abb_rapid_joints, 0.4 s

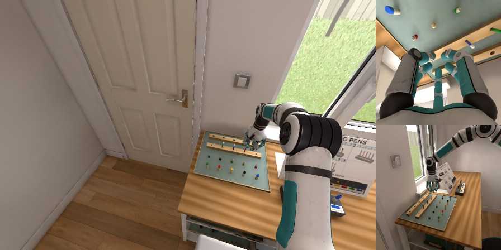R joints -2 48 76 0 57 -6, 706 25 123, -1 0 -100, 99 15 -1, 30, tips 0 -23 147, 21 -7 147, 13 19 146, -13 19 146, -22 -7 146. Torso joints 693. Base. Camera 24 211 845, 70 21 -68, 28 -96 0
MoveAbsJ [-2.2,47.8,75.9,-0.2,56.6,-6.2], vmax, fine, tool0;
g_MoveTo 29.9;
Set_thumb [0.0,-22.7,147.0];
Set_index [21.5,-6.8,147.0];
Set_middle [13.5,18.9,146.5];
Set_ring [-13.3,18.6,146.4];
Set_little [-21.6,-7.1,146.5];
Set_torso [692.7];
Set_base [0.0,0.0,0.0];

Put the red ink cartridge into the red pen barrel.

MoveAbsJ [-3.6,52.7,70.1,0.0,57.1,-4.9], vmax, fine, tool0;
g_MoveTo 29.7;
Set_thumb [0.0,-22.8,147.0];
Set_index [21.6,-6.8,147.0];
Set_middle [13.4,19.0,146.5];
Set_ring [-13.0,18.5,146.5];
Set_little [-21.6,-7.6,146.5];
Set_base [0.1,0.0,0.0];
